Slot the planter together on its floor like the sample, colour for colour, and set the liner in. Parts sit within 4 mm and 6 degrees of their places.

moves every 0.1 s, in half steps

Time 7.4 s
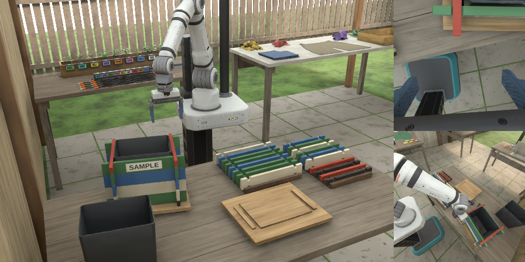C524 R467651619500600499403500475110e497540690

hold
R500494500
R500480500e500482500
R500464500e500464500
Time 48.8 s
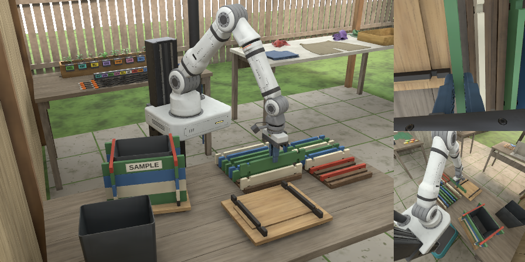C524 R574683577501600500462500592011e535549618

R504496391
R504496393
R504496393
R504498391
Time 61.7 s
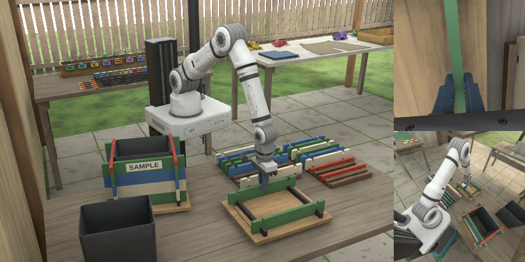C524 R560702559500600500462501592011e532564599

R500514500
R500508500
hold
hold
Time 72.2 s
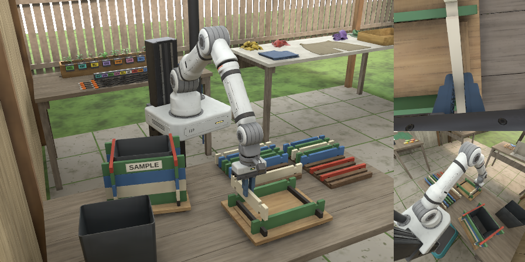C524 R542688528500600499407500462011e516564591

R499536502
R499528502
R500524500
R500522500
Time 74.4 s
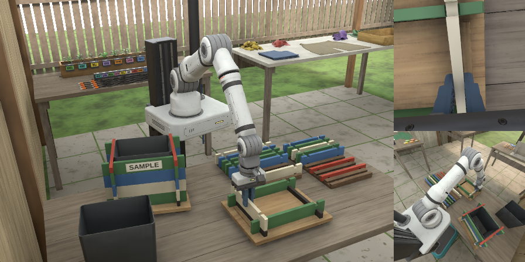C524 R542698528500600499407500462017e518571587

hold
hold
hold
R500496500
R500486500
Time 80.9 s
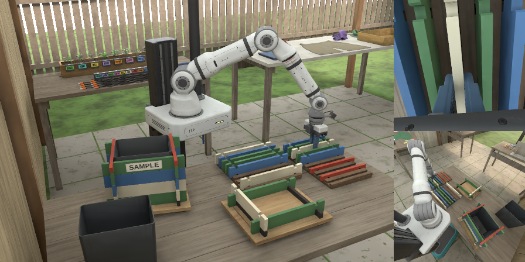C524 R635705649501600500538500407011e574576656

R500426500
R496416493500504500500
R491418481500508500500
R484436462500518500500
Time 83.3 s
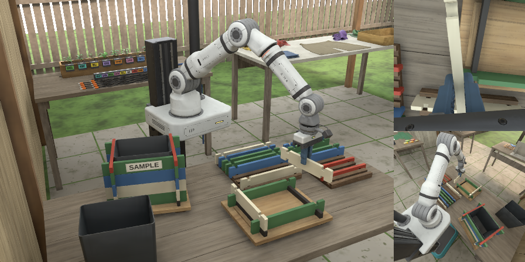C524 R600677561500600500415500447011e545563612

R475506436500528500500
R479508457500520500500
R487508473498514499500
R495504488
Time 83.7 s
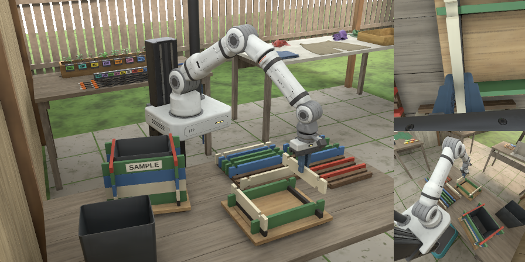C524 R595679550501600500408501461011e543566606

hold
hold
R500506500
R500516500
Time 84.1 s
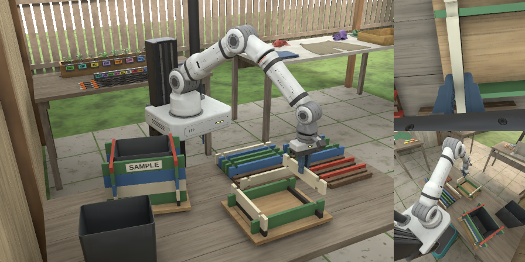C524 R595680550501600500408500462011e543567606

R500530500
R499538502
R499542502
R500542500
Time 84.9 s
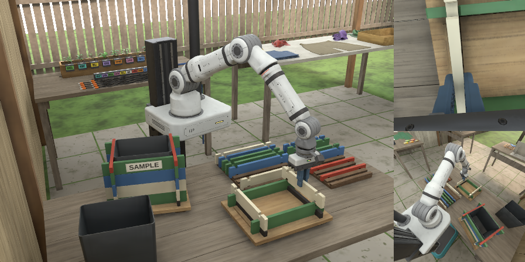C524 R595694550500600500408500462011e546575602

R500520500
R500516500
R500512500
R500506500
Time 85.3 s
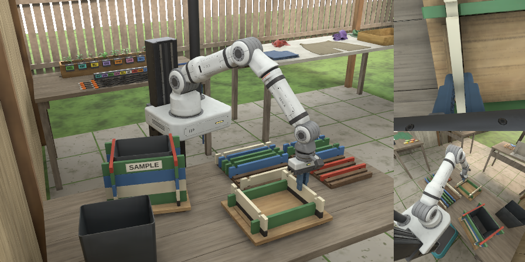C524 R595698550500600500408500462011e547578601

hold
R500502500
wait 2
R500502500500500500513
hold
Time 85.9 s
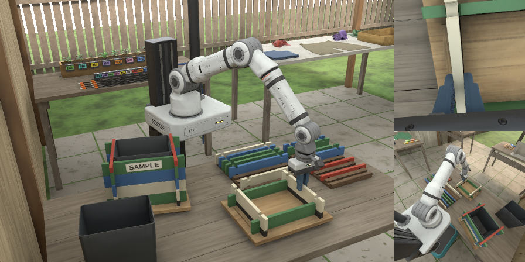C524 R595698550500600500408500462014e547578601

hold
hold
R498492499
R500482500
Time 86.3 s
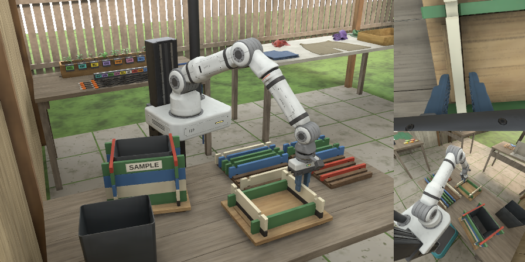C524 R595698550500600500408500462024e547578601

R499464502
R498444506500498500500
R496434515500494500500
R492438533502488501500
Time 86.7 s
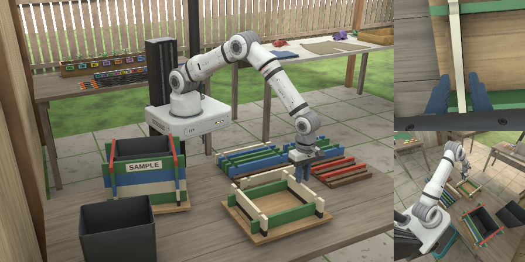C524 R595687551500600500408500460024e545570604

R489452551505478504500
R484472568507470504500
R481486580507466504500
R479492586507464506500
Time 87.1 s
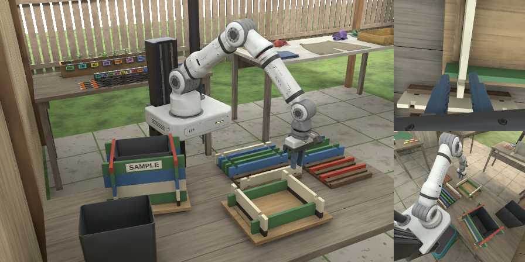C524 R592680565498600504418500443024e543561612

R481492588507464506500
R481494588507464506500
R479492586507464506500
R479492586506464508500
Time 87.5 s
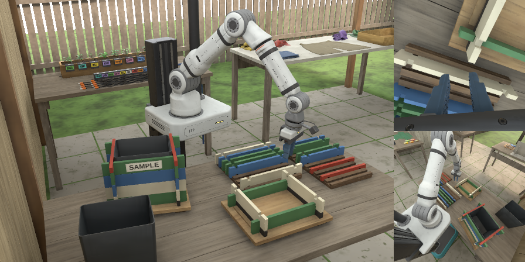C524 R587679584492599506437500423024e542553621

R479494586506464508500
R479494586506464508500
R478494585506464508500
R478492583504464507500
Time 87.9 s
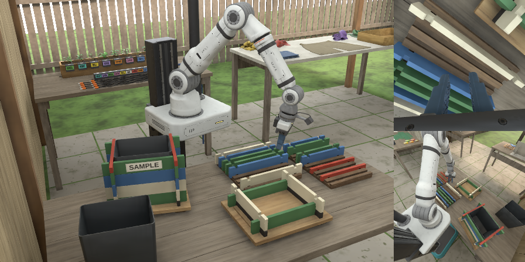C524 R583678600485599507456500410024e543548630

R480492584504462507500
R480492584504464509500
R480494584502464509500
R478494583502464509500
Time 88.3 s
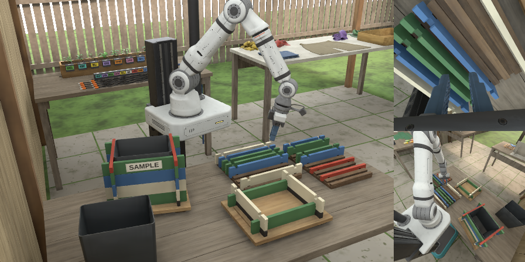C524 R578676620477597503486500401024e543543641

R478492583502464509500
R481492582502464509500
R481492582500464508500
R480494584500464508500
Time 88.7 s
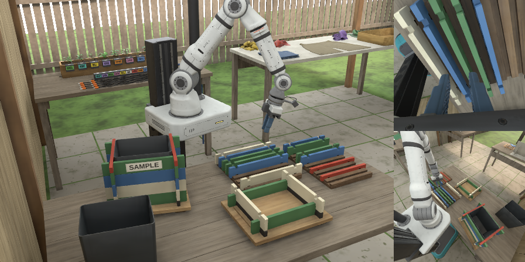C524 R574675637471596496513500401024e542540653

R482494578500466508500
R484494568500470508500
R487496552498476506500
R492496535499484504500
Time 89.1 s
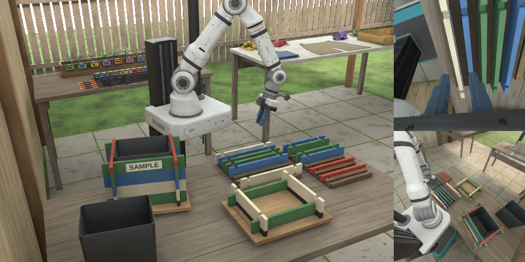C524 R570674652468594487535499406024e542539663

R494498519501492502500
hold
R500500500500500500500
hold
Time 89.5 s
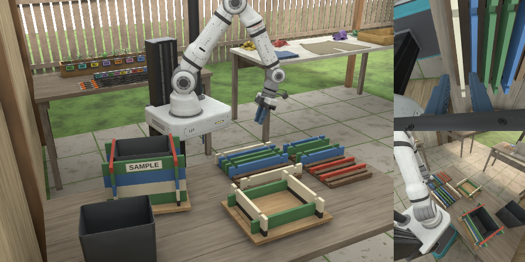C524 R569674655467593486538500408024e542538665

hold
R496506499
R488516497
R479534492
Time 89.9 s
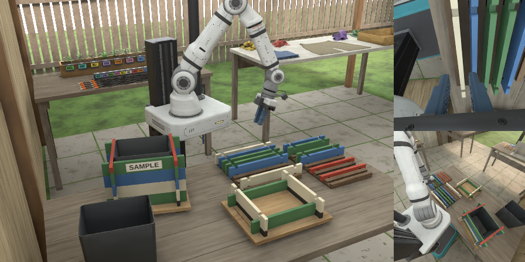C524 R569674654467593486538500408024e542539665

R472548488
R463560485
R461566485
R459568484
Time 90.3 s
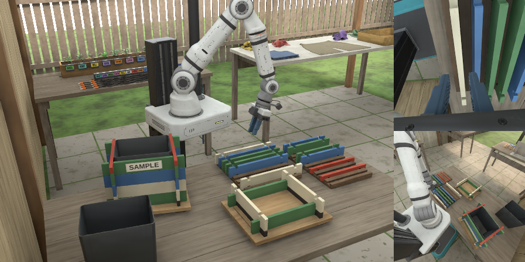C524 R561687651467593486538500408024e550545662

R463566485
R468564487
R472560488
R479550492
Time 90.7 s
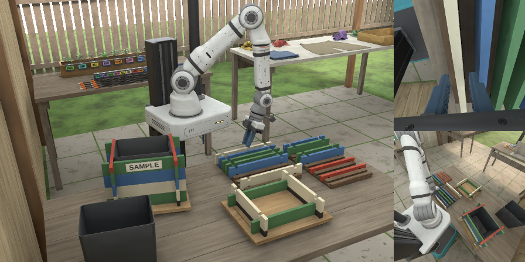C524 R554701648467593486538500408024e559554658

R485538494
R492524498
R498512499
R500504500
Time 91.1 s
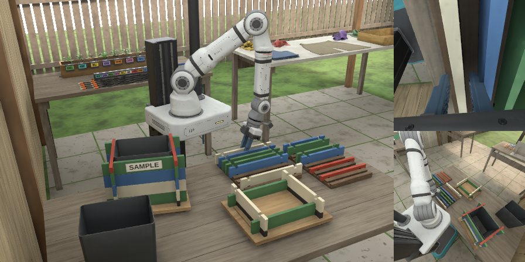C524 R552707648467593486538500408024e564560657

hold
hold
R500500500500500500476
hold
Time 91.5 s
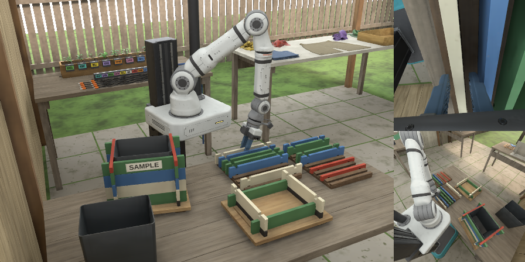C524 R552707647467593486538500408022e564560657

hold
hold
hold
hold
R500488500
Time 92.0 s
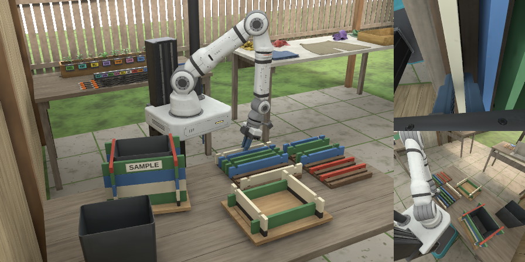C524 R552707647467593486538500408011e564560657

R500474500
R500452500
R501432498
R500418492
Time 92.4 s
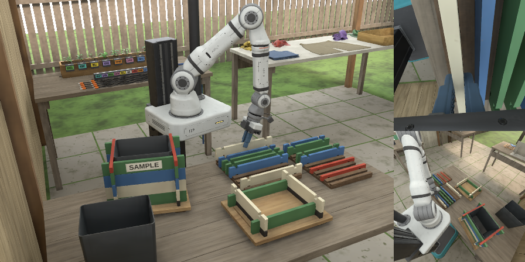C524 R552698647467594486538500408011e556551658

R503416482
R509430461
R515448442
R519466420
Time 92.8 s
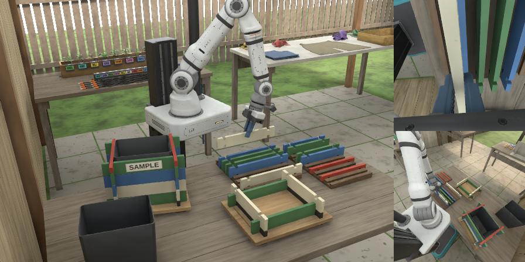C524 R554683640467594487538500408011e543540654

R523476407
R524480401
R524482401
R524484401
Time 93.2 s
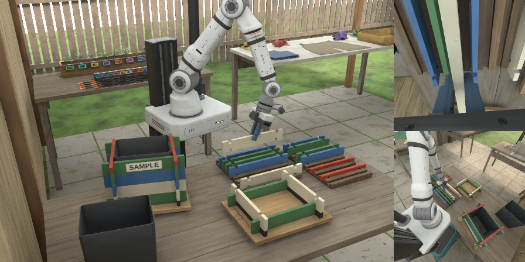C524 R559678619467594487538500408011e540541644

R525482399
R525482399
R523482400
R524482401
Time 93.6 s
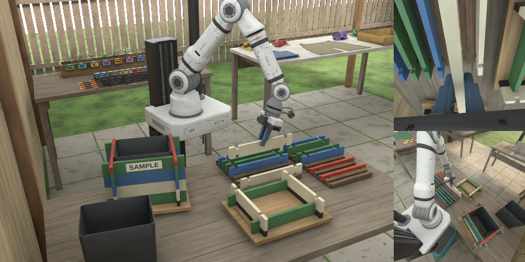C524 R564675598467594487538500408011e539543634

R524482401
R524482401
R524484403
R521484412
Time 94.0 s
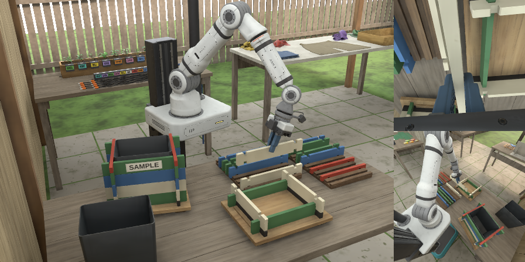C524 R570671577467593487538500408011e539548624

R517486426
R513490448
R508494467
R504496487
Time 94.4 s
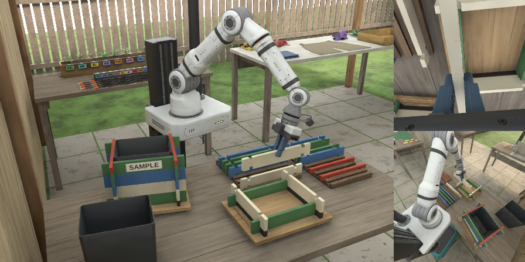C524 R573669565467593486538500408011e540552619

R501498496
R500498500
hold
hold
R494502498
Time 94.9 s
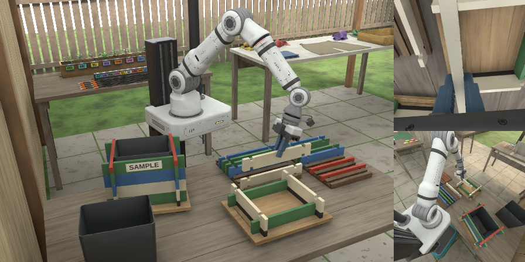C524 R573669564467593486538500408011e540552619

R487506496
R474514490
R463520485
R455526483
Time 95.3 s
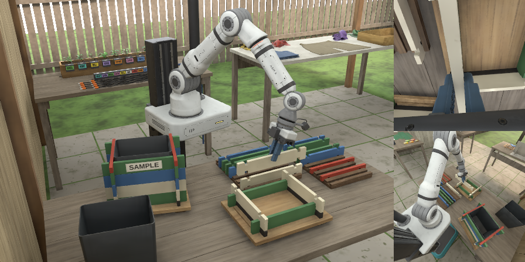C524 R567672561467593486538500408011e538553617

R453530482
R462536487
R476538491
R488538497
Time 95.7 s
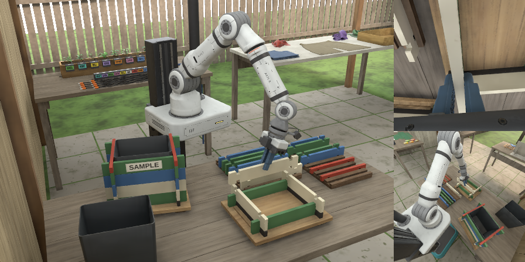C524 R560680559467593486538500408011e537555612

R496536499
R498530501
R500526500
R500524500
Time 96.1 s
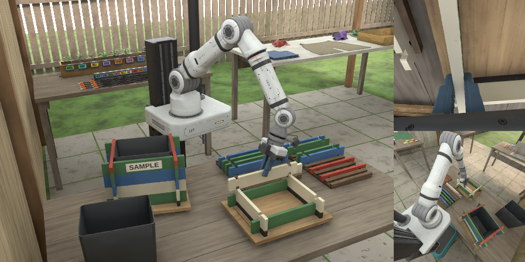C524 R559686559467593486538500408011e539559610

R500524500
R500520500
R500516500
R499512502
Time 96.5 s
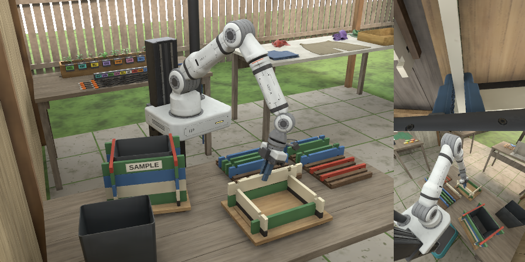C524 R559691559467593486538500408011e540562608

R500506500
R500502500
hold
hold
R500500500
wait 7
R500500500500500500512
hold
hold
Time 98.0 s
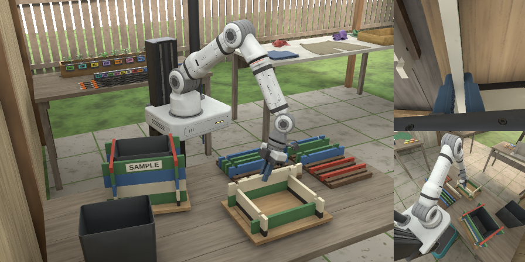C524 R559691559467593486538500408011e541562608

hold
hold
hold
R500496500
